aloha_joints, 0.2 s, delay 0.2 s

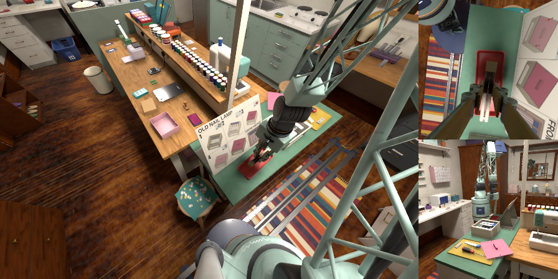R joints -23 31 143 -3 5 -130, 458 179 905, 0 0 -100, 41 91 0, 22. Torso joints 149. Base. Camera 41 245 1565, 48 27 -83, 50 -87 0
[-0.400, 0.548, 2.504, -0.055, 0.088, -2.268, 0.13, 0.149, 0.000, 0.000, 0.000]

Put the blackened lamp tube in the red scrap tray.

[-0.399, 0.599, 2.513, -0.022, 0.028, -2.377, 0.09, 0.149, 0.000, 0.000, 0.000]
